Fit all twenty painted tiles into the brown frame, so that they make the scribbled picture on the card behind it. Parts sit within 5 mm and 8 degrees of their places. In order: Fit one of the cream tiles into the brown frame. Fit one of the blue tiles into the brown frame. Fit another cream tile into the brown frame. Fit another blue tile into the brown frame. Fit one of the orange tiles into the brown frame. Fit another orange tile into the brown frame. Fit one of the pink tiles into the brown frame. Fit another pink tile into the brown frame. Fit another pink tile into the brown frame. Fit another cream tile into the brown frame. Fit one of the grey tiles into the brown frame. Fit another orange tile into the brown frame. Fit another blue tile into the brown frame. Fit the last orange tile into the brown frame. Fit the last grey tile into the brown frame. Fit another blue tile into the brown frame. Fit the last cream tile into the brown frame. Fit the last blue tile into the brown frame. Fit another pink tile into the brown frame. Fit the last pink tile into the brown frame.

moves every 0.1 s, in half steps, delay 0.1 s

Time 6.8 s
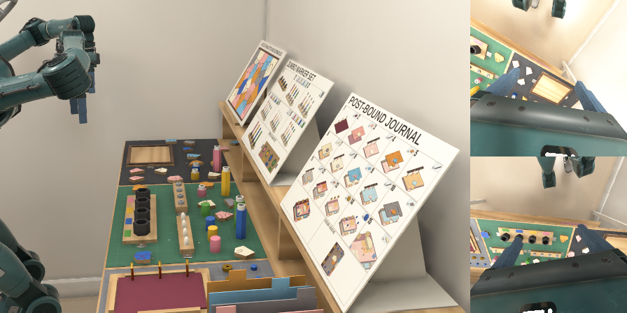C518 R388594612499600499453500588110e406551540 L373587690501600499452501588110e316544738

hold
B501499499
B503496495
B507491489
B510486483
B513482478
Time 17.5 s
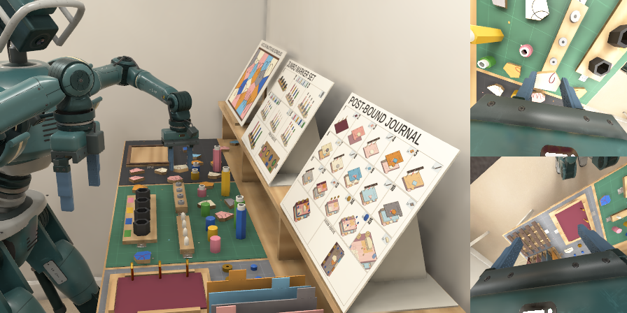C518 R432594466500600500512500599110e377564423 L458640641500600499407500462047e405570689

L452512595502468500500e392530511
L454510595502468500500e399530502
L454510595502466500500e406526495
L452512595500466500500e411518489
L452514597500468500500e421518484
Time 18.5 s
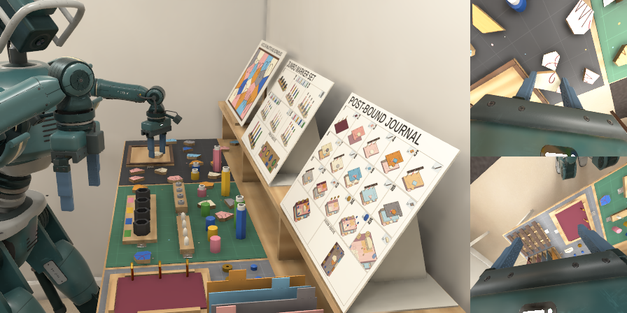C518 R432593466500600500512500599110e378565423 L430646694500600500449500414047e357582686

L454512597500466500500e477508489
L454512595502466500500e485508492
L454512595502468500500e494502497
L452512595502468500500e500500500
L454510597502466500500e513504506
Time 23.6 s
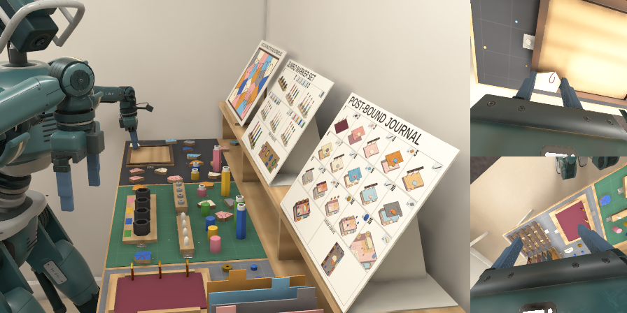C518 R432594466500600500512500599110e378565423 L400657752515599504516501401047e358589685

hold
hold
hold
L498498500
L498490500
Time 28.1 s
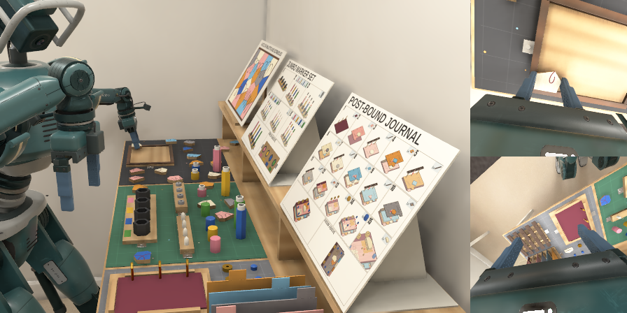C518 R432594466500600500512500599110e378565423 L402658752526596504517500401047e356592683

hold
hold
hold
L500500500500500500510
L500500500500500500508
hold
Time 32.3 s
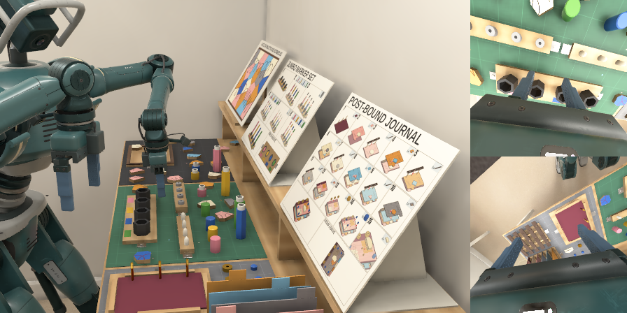C518 R432594467500600499512501599110e378565423 L450643595507600502517500401055e439565668

L501500393498500502500
L501500393498500504500
L501500393e545504397
L501500393498500502500e533502391
L499500391498500504500
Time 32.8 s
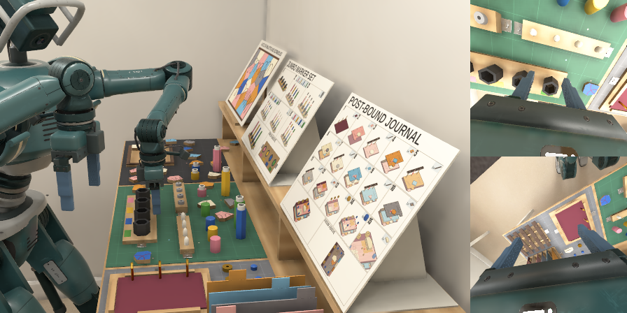C518 R432593467500600500512500599110e377564423 L451643565504600501517500401055e457566638

L497498393
L497500395498500502500
L498512405498500504500
L500526421
L500538454
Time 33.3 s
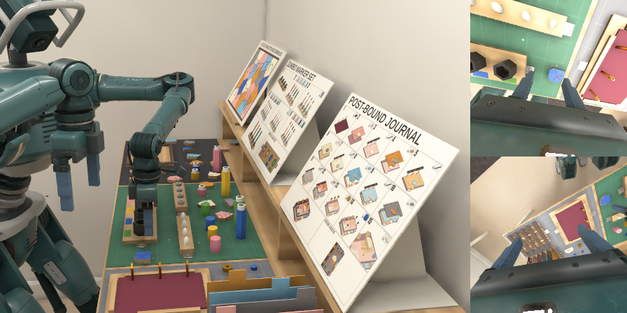C518 R432594466500600500512500599110e378565423 L450645537500600500517500402055e462570610

L500542486
L500528500
L502510502
hold
hold
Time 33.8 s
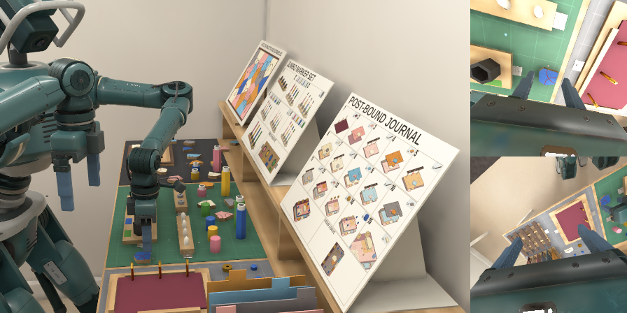C518 R432594466500600500512500599110e378565423 L450652533500600500517500401055e461575604

L496516500500502500500
L494530499
L496530500
L498524500500500502500
L498518500
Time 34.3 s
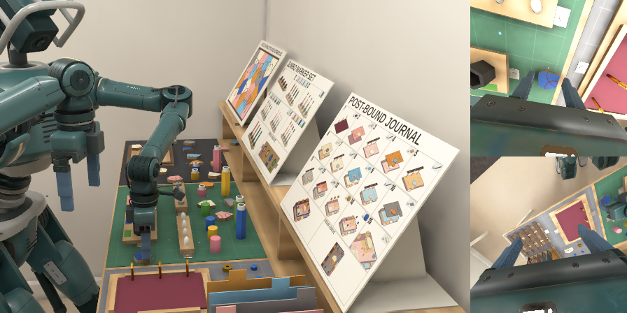C518 R432594466500600500512500599110e378565423 L449657533500600500516500401055e461578603

L500512500
L500506500
hold
L500502500500500500493
hold
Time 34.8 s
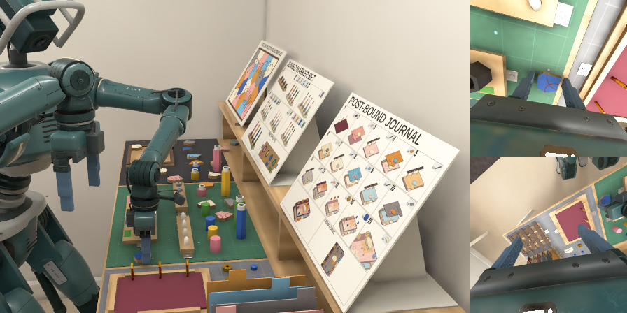C518 R432594466500600500512500599110e378565423 L449660533499600500516500401054e460580603

L500500500500500500493
hold
L500500500500500500493
hold
L500498500
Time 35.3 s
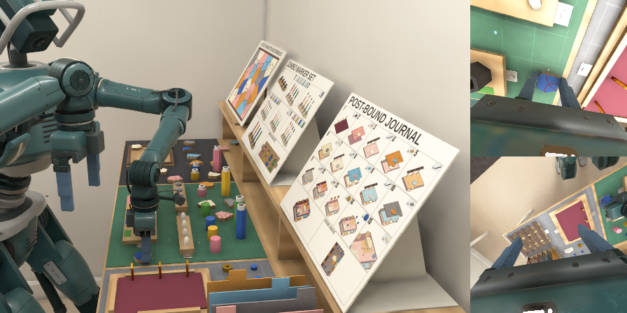C518 R432594466500600500512500599110e378565423 L449660533499600500516500401042e460580603

L500492500
L500486500500500500493
L500480500500500500504
L500476500
L500476500
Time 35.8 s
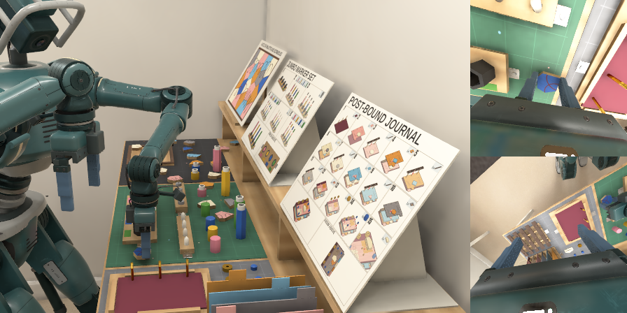C518 R432594466500600500512500599110e378565423 L449656533499600499516500401042e461579603

L500480500e500480496
Le500486498
hold
L500500500
hold
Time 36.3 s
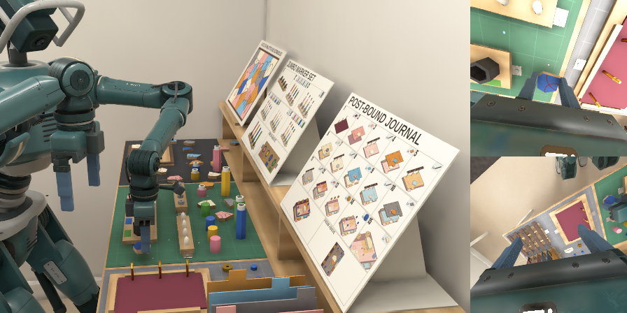C518 R432594467500600500512500599110e378565423 L449653533499600500516500401042e461575603

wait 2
L500492500
L501480504
L502462516500502500500
L502450534500506500500
L504460563500510500500
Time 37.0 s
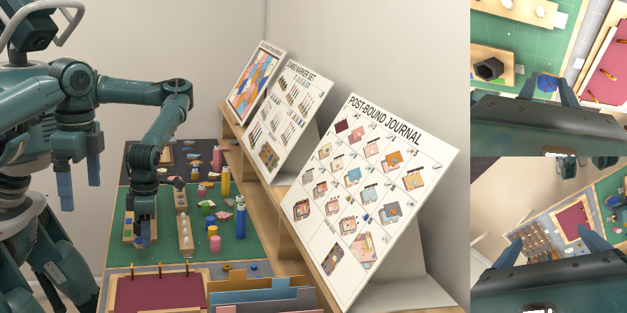C518 R432594466500600500512500599110e378565423 L449648534500600499516499401042e461573606

L507478588502514500500
L508490602502516502500
L507496606500516502500
L505500607500516500500
L505500607502518500500
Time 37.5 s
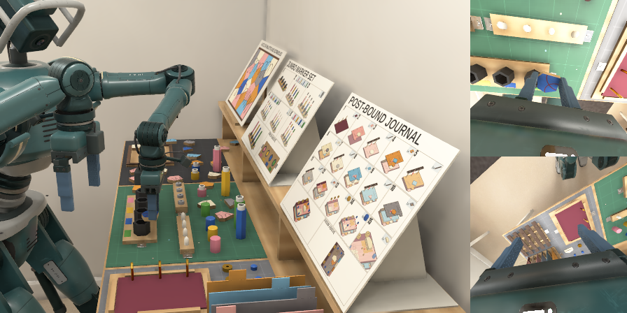C518 R432594466500600500512500599110e377565423 L451642558499600499503499400042e460567630

L505500607502518500500e459486604
L505500607502516500500
L503500607502516500500
L501502607502518500500
L499500607500518502500
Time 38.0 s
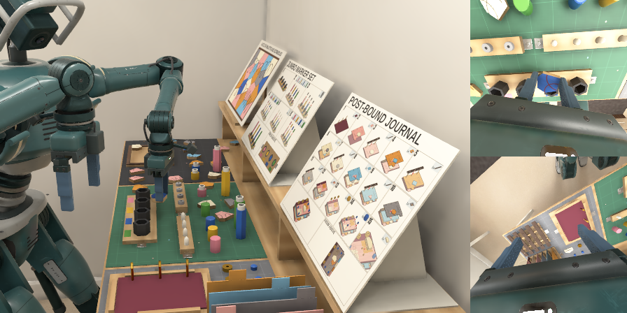C518 R432594467500600500512500599110e377564423 L452642588500600500486500401042e446565660

L499500609500518502500
L497500606502518500500
L495502606502516500500
L491502606500516500500
L491502606500518500500
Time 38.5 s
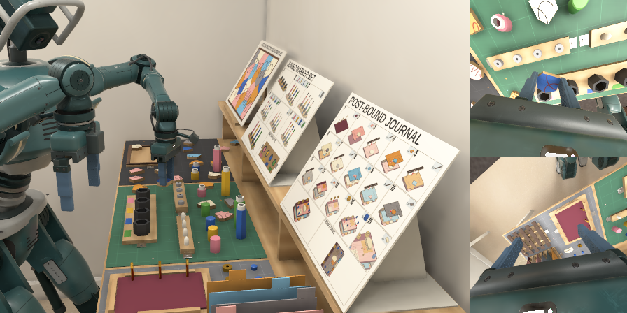C518 R432594466500600500512500599110e377564423 L451642618499600500470500405042e419568683

L489500605502518500500
L485500605502518500500e389528521
L483500607502518500500e392532513
L481502604502518500500e401532504
L477504604500518500500
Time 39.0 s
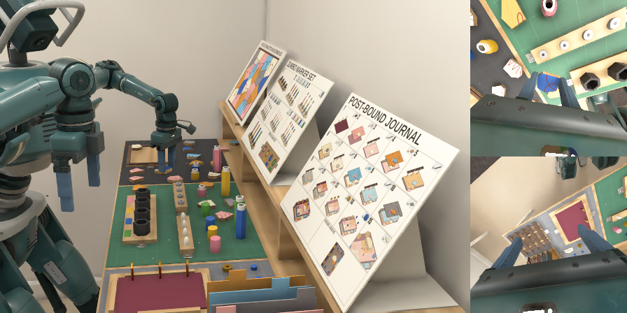C518 R432594466500600500512500599110e377565423 L447642648499600500454500411042e387575691

L475506604500518500500
L473510604502518500500
L471512603502518500500e445510487
L469512603502518500500e447508487
L467514601500518500500e459504489
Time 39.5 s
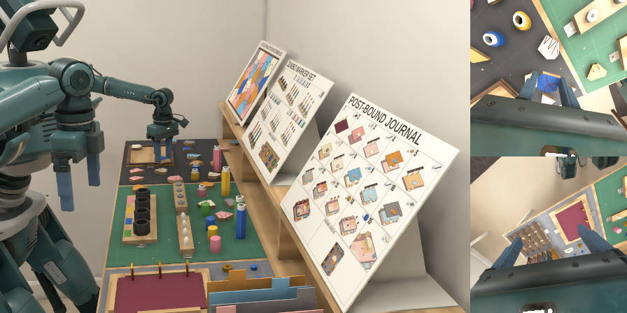C518 R432594466500600500512500599110e377564423 L439644676500600500440500420042e366580689

L466514599500518500500e467504490
L466512601502516500500e475506491
L464514600502516500500e483502494
L462514598502518500500e490498497
L460514600502518500500e492500497
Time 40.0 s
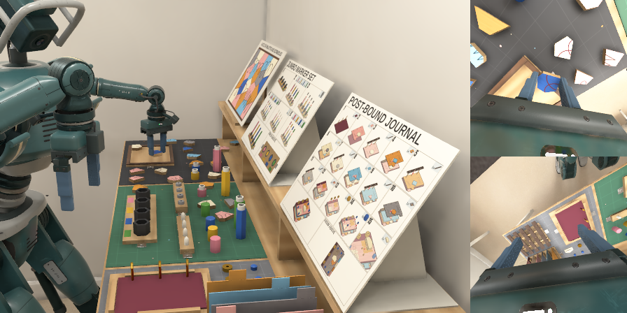C518 R432594466500600500512500599110e378565423 L429648704500600500428500431042e357581686

L458512600500518500500e502502500
L458512598500518500500e510502503
L460512596502516500500e517500506
L463512588502516500500e523504507
L468510579502514500500e527502507
